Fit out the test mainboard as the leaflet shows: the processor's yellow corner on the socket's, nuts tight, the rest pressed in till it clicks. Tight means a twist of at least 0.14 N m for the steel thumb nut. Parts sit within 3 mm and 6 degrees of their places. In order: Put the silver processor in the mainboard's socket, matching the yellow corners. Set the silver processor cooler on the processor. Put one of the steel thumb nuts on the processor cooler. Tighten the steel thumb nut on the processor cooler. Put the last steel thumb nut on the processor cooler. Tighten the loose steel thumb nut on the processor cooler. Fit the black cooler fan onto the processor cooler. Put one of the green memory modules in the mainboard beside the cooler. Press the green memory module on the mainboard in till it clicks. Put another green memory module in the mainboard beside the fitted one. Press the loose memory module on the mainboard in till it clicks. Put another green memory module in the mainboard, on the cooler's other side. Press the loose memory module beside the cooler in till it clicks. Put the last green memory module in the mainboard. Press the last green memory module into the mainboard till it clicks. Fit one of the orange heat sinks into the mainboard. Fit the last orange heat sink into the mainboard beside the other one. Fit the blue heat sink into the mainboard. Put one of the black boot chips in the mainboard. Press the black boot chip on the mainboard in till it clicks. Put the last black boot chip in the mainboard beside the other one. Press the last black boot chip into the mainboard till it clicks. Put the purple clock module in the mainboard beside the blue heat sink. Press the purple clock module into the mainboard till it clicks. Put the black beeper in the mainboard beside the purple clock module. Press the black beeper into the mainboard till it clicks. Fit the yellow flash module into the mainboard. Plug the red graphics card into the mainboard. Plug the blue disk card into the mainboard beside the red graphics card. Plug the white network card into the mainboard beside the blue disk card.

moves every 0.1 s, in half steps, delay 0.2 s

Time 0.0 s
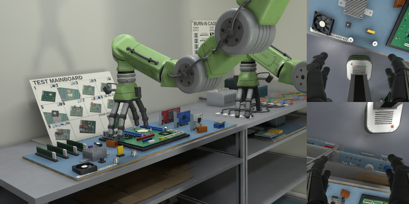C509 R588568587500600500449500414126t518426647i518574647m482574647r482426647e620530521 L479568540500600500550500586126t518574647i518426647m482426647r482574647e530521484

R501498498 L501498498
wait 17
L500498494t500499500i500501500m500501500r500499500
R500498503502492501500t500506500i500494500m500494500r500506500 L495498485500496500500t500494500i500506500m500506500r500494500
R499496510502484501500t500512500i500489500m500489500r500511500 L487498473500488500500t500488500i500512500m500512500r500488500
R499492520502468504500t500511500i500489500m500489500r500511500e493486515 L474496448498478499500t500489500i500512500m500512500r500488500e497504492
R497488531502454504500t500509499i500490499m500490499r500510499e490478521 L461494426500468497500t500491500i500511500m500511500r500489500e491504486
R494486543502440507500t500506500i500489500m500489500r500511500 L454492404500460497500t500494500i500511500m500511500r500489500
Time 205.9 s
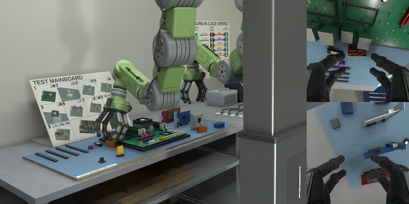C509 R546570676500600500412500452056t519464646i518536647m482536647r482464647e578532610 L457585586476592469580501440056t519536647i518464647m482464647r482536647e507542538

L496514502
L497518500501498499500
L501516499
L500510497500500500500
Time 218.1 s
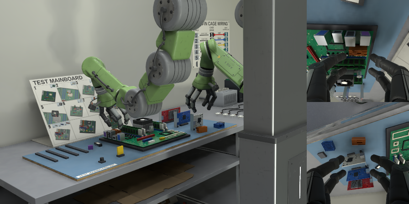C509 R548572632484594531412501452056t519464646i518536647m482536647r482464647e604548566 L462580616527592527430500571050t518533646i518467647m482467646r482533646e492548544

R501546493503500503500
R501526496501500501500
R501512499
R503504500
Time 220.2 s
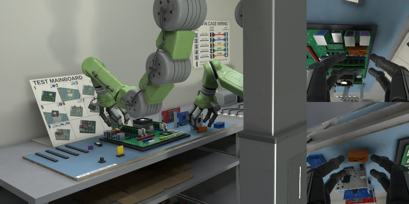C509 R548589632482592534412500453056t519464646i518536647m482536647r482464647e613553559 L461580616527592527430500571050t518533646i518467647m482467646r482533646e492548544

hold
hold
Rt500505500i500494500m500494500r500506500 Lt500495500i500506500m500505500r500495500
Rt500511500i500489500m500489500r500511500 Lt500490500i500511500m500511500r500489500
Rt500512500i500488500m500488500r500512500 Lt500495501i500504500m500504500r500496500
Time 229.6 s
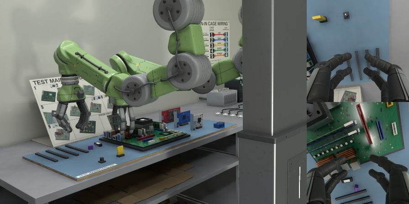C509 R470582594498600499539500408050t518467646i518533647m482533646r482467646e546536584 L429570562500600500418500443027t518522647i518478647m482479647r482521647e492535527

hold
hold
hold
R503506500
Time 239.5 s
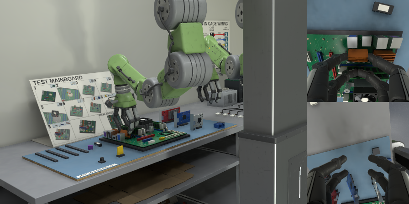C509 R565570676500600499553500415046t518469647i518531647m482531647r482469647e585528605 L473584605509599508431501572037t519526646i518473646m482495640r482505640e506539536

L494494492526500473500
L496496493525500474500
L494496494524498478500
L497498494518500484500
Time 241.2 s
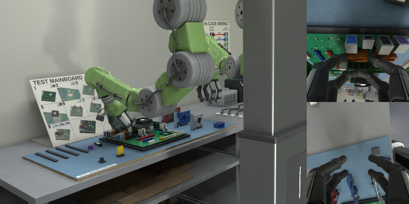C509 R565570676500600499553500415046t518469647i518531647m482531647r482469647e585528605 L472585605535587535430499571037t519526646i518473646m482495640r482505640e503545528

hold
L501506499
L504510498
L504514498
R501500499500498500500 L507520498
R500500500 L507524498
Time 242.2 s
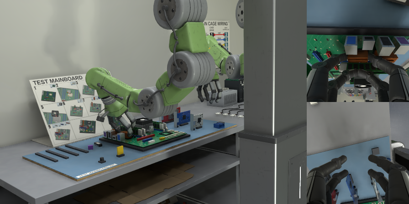C509 R565570676500600499554500416046t518469647i518531647m482531647r482469647e585528605 L472585605534587536430498571037t519526646i518473646m482495640r482505640e503546528

hold
R501494496500506500500 L506518497t500484496i500522494m500508496r500491496
R503488489500514500500 L504512499t501500500i500501500m500501500r500499500
R507490479499534504500 L503506497t500501500i500499500m500499500r500501500
R511494466497554506500 L501500496t500501500i500499500m500499500r500501500
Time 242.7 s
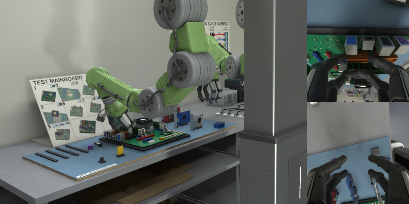C509 R565570676500600499552500415046t518469647i518531647m482531647r482469647e585528605 L472585605534587536430498571037t519526646i518473645m482495640r482506640e503546528

R515498459497572509500 L500494497t500502500i500499500m500498500r500502500
R515498456497582511500 L500492497t500503500i500498500m500498500r500502500
R516500457499586513500e517524453 L500492497t500508500i500493500m500485503r500515503
R513500460500588511500e516518449 L499492499t499509500m500479504r500520504
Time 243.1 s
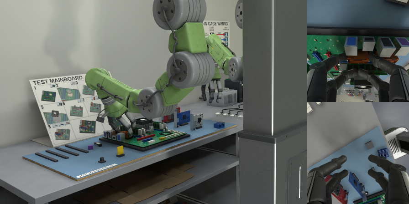C509 R567569670496600499520500402046t518469647i518531647m482531647r482469647e588530599 L472586604535587535430500571042t519528646i518471646m482493641r482508641e503546528

R512500464502588510500e512518447 L499490499t499510500i500497500m500480504r500519504e497500503
R511502466503588508500 L497486500t499510501i500501501m500487503r500513503
R509502467506588508500 L499484501t500509501m500493502r500507502
R508506466506588508500 L499480501t500509501m500496501r500504501
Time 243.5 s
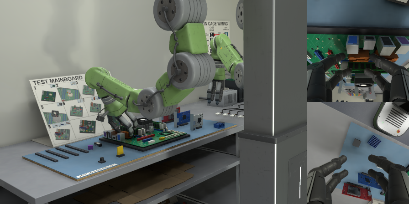C509 R569568662488599506458500409046t518469647i518531647m482531647r482469647e591535589 L472584604535587535430500571052t518533646i518465646m482475645r482525645e503546528

R509508467507588507500 L499478501
R509510467509586505500 L499484499t500507500
R508514469510588504500 L501492499t500497500
R506518470510588501500e518518461 Lt500492500
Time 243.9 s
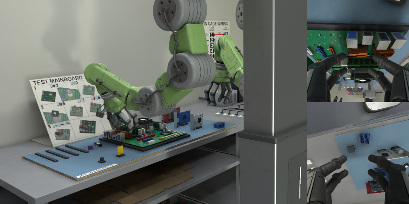C509 R571569656490598518413500451046t518469647i518531647m482531647r482469647e593544578 L472581604535587535430499571058t518541647i518467647m482468646r482532646e503545529

R505522474510588501500 Lt500491500
R505526477510588498500
R504532482511588497500
R501536484510586496500 L501498499
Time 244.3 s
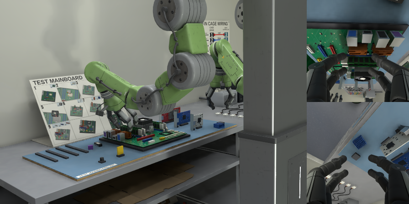C509 R573573650504596528401500512046t518469647i518531647m482531647r482469647e596549570 L472580604535587535430499571053t518536647i518467647m482467646r482532646e502544529

R501538487507580496500
R501538493506570494500
R501534496504552496500
R500526497503534497500
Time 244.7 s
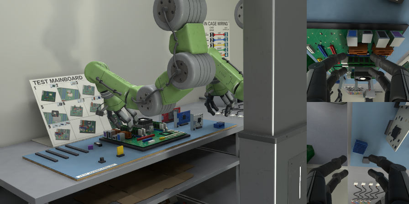C509 R574580647524593527425500567046t518469647i518531647m482531647r482469647e597552571 L472580604535587535430499571051t518533647i518467647m482467646r482532646e502544529

R500516497501516499500
R501512499
hold
hold
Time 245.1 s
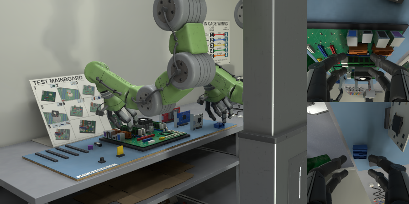C509 R574586647533592521447500584046t518469647i518531647m482531647r482469647e595553575 L472580604535587535430499571050t518533647i518467647m482467646r482532646e503544529

hold
hold
hold
R501500499
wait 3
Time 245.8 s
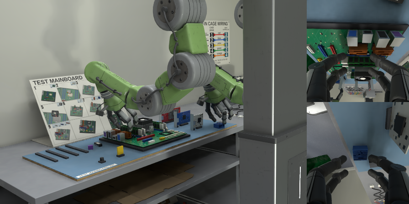C509 R574587647533592521446500584046t518469647i518531647m482531647r482469647e595554574 L472580604535587535430499571050t518533647i518467647m482467646r482532646e503544529

R500506503
R500512508
R499516507
R500514503
R500510500
R501506499
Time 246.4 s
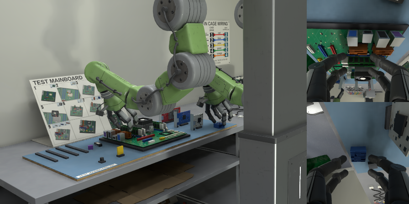C509 R574589648533592521446500584046t518469647i518531647m482531647r482469647e595555575 L472580604535587535430499571050t518533647i518467647m482467646r482532646e503544529

hold
hold
hold
Rt500506500i500494500m500494500r500506500 Lt500494500i500506500m500505500r500495500
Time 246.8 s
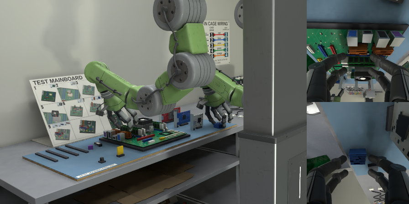C509 R574591648533592521446500584046t518469647i518531647m482531647r482469647e595556575 L472580604535587535430499571050t518533647i518467647m482467646r482532646e503544529

Rt500511500i500489500m500488500r500511500 Lt500489500i500512500m500511500r500489500
Rt500512500i500488500m500487500r500512500 Lt500496499i500506499m500506499r500494499
Rt500508500m500492500 Lt500488497i500519495m500519495r500481495
Rt500507497i500489496m500491496r500509497 Lt500496500i500503500m500503500r500498500
Rt500517492i500475488m500479489r500520490 Lt500494499i500508498m500507499r500493499
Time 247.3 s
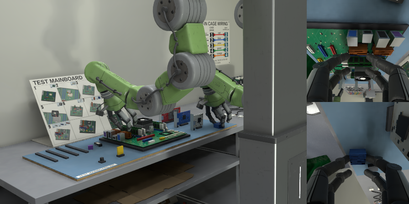C509 R574591648533592521446500584030t518477647i518524647m482520647r482479647e595556575 L472580604535587535430499571034t518526646i518476646m482475646r482524646e503544529

Rt500526487i500462480m500469482r500531482 Lt500487496i500518493m500518494r500482494
Rm500476486r500525486 Lt500502501i500497501m500497501r500503501
Rt500529487i500462481m500481490r500520490 L499492499500498500500t500505502m500492503r500508503
Rt500528487 L497480497500494500500i500487505
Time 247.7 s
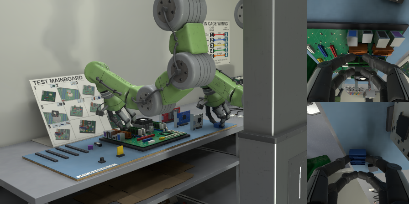C509 R574591648533592521446500584027t518478646i518522646m482505639r482494640e595556575 L472580604535587535430499571006t518513643i518491642m482491642r482509642e503544529

R501494499 L484472493499480501500
R501488499500498500500 L467472488499462501500
R498474496500488500500 L450478483496446502500
R494456494500474500500 L443484481494434503500
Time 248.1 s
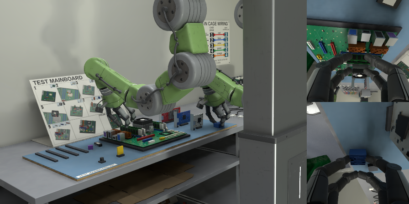C509 R574590648533592521446500584027t518479646i518522646m482505640r482495641e595556575 L470576604531587538423500564026t518521646i518479647m482479647r482521647e503544528

R481444485500454500500 L440492481493426502500
R464440474500436500500 L442498483493424502500
R451446464500422500500 L443508484493420502500
R443460462500414500500 L445518486493418502500
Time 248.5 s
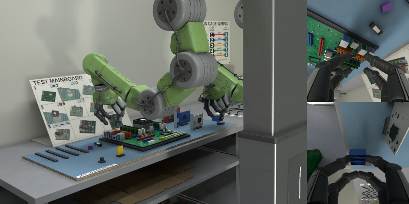C509 R571581647527592528427500569027t518479646i518522646m482505640r482495641e596553573 L457573601510589544402501521026t518521646i518479647m482478647r482522647e504546525

R441476460500412500500 L450532485493422499500
R443486462499412501500 L460546489493428499500
R444492463499412501500e531494477 L474552495496440499500
R446496464499410501500e525494480 L489546497497458500500e507506498
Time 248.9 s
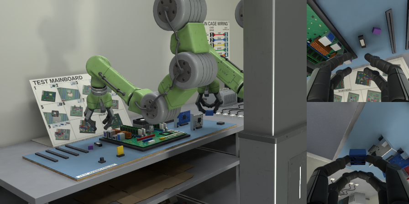C509 R558574639507592539401501515027t518479646i518522646m482505640r482495641e603552568 L445578597487591539406501466026t518521646i518479647m482478647r482522647e505549524

R447498466500410503500e511496488 L497534497499478501500e510506496
R448498467500412503500 L503522497
R448500467500412503500 L504510498500498500500
R447500469499410501500 L501502499
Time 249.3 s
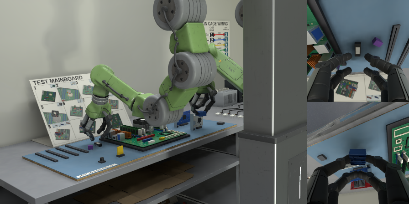C509 R546573632482592534412500453027t518479646i518522646m482505640r482495641e607551565 L442587597478592532418500443026t518521646i518479647m482478647r482522647e507551524

R447500469499410501500
R444498469499412501500
R443500467500412503500
R441502466500412503500
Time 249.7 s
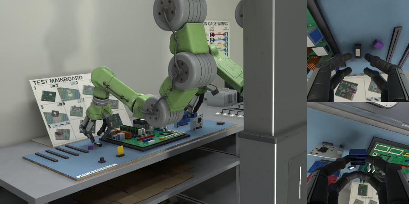C509 R534573625465592516458500409027t518479646i518522646m482505640r482495641e605551566 L442588597478592532418500443026t518521646i518479647m482478647r482522647e508552524

R437504465500412500500
R433508463500410500500
R433516463499414501500
R436528463499424501500
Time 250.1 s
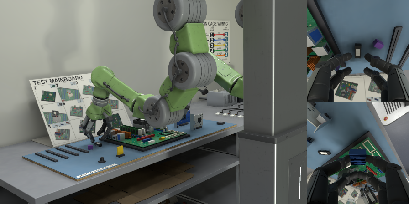C509 R521574617462592493520500402027t518479646i518522646m482505640r482495641e597550574 L442588597478592532418500443026t518521646i518479647m482478647r482522647e508552524

R451536470499440501500
R471538481501458501500
R489532492501476501500
R497520497
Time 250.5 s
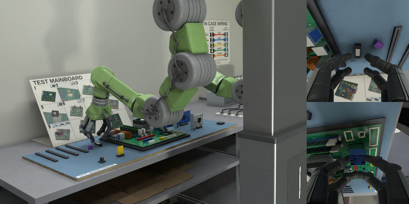C509 R509580610471592474565499424027t518479646i518522646m482505640r482495641e587548583 L442588597478592532418500443026t518521646i518479647m482478647r482522647e508552524

R501508499499498501500
R503504500
R503502500500500500500
hold
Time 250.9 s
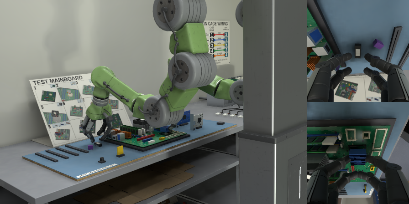C509 R508584609472592472570500429027t518479646i518522646m482505640r482495641e585549584 L442588597478592532418500443026t518521646i518479647m482478647r482522647e508552524

R501498499
hold
hold
L503498500
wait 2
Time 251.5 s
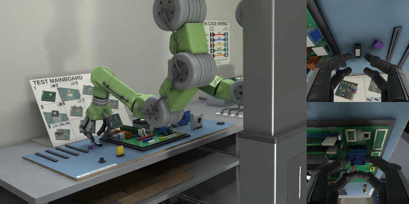C509 R508584609472592472570500429027t518479646i518522646m482505640r482495641e585549584 L442588597478592532418500443026t518521646i518479647m482478647r482522647e508552524

hold
R501500499
R501502499
R500504500
hold
R503504500
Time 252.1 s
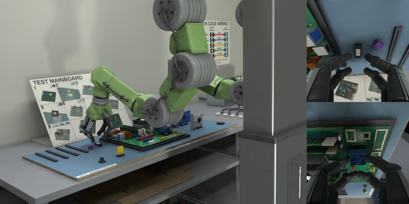C509 R508584609472592472570500429027t518479646i518522646m482505640r482495641e585549584 L442588597478592532418500443026t518521646i518479647m482478647r482522647e508552524

R503506500
R501506499
R501504499
hold
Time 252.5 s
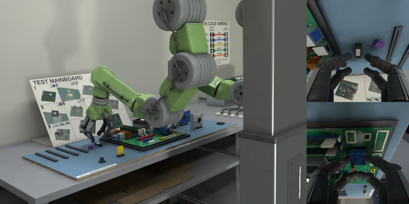C509 R508586610472592472570500429027t518479646i518522646m482505640r482495641e585549583 L442588597478592532418500443026t518521646i518479647m482478647r482522647e508552524

hold
hold
hold
R501504499
R503510497
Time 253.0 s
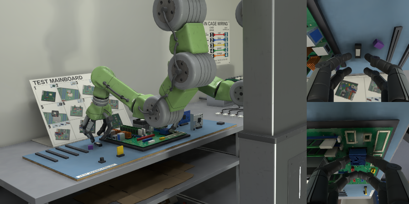C509 R508586610472592472570500429027t518479646i518522646m482505640r482495641e585549583 L442588597478592532418500443026t518521646i518479647m482478647r482522647e508552524

R504514496
R503518494
R503522494
R504524493 L501500501
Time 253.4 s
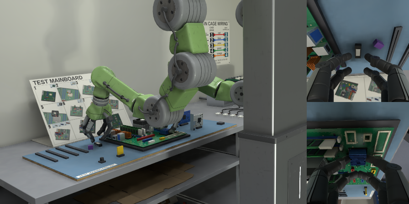C509 R508587609472592473570500429027t518479646i518522646m482505640r482495641e586550583 L442588597478592532418500443026t518521646i518479647m482478647r482522647e508551524

R503526494
hold
R503524494
hold
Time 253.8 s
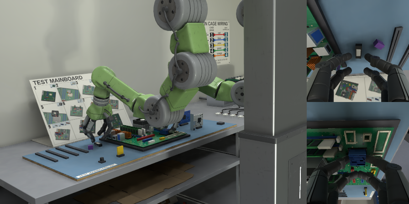C509 R508587609472592473570501429027t518478646i518521645m482505640r482495641e586550583 L443588597478592532418500443026t518521646i518479647m482478647r482522647e508551524

Rt500522491i500471488m500485492r500515491
R503518497t500508498i500489498m500495498r500505498 L497506503
R504510498t500499500i500500501m500501500r500499500 L496514504
R503504500t500499500i500501501m500501500r500499500 L497516503
R501496501t500499500i500502500m500501500r500499500 L500514500
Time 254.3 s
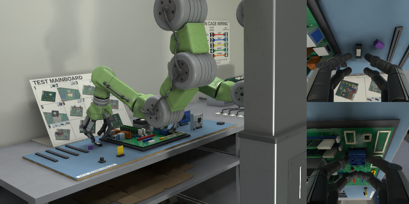C509 R508587609473592473570500429027t518478646i518521644m482505641r482494641e585550583 L442588597478592532418500443026t518521646i518479647m482478647r482522647e508552524

R503492500t500499500i500502500m500502500r500498500 L503510500
R503492500t500495500i500505500m500508501r500492501 L504504499
R501494499t500494500i500507500m500516503r500484503 L503500497
R501494499i500505501m500517504r500483504
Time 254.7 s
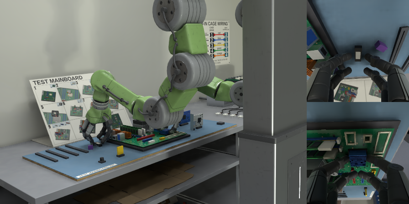C509 R508587610473592472570499429033t518475646i518525646m482507641r482492642e586550583 L442592598478592532418500443026t518521646i518479647m482478647r482522647e508552524

R501492499t500499501i500501501m500514504r500487504
R500490500t500501500r500493502
R500486500m500504501r500496501
R501482499 Li500499500
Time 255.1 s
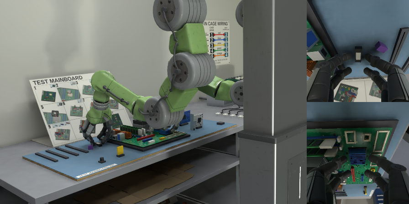C509 R508586609472592472570500429044t518470646i518530646m482524645r482475646e585549583 L442592598478592532418500443027t518521646i518479647m482478647r482522647e508552524

R503482497m500502500
R501486499
R501492499
hold
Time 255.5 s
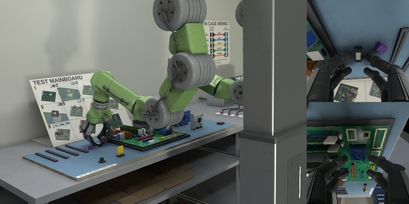C509 R508583610472592472570500429042t518471646i518529647m482528646r482472647e585548584 L442592598478592532418500443027t518521646i518479647m482478647r482522647e508552524

hold
hold
hold
hold
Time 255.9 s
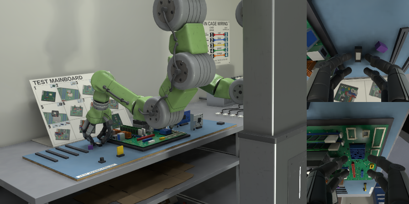C509 R508582610472592472570500429042t518471646i518529647m482529646r482472647e585548584 L442592598478592532418500443027t518521646i518479647m482478647r482522647e508552524

hold
Rt500503500i500496500m500497500r500503500 Lt500497500i500503500m500504500r500496500
Rt500508500i500495500m500492500r500505500 Lt500496500i500505500m500505500r500495500
Rt500507500i500495500m500490500r500505500 Lt500496500m500505500r500495500
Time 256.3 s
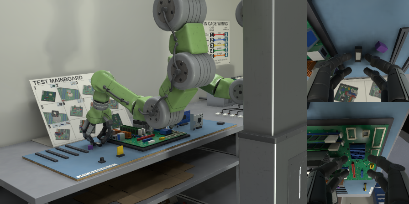C509 R508582610472592472570500429042t518471646i518529647m482529646r482472647e585548584 L442592598478592532418500443027t518521646i518479647m482478647r482522647e508552524

Ri500495500m500496500r500505500 Lt500496500i500505500m500505500r500495500
Rt500503500i500495500m500496500r500505500 Lt500496500i500505500m500505500r500495500
Rt500501500i500498500m500499500r500502500 Lt500496500i500505500m500505500r500495500
Rt500505499i500493498m500493498r500506498 Lt500496500i500505500m500506500r500495500
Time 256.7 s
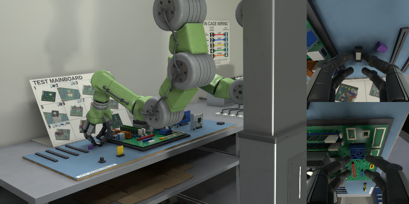C509 R508582610472592472570500429029t518478646i518524647m482521646r482477647e585548584 L442592598478592532418500443018t518517646i518483647m482484647r482516647e508552524

Rt500501500i500498500m500499500r500502500 Lt500501500i500506500m500506500r500495500
Rt500502499i500495499m500497499r500505499 Lt500501500i500501500m500506500r500494500
Rt500498501i500501501m500502501r500498501 Li500501499m500506500r500494500
Rt500499501r500499501 Lt500498499i500504498m500502499r500498499
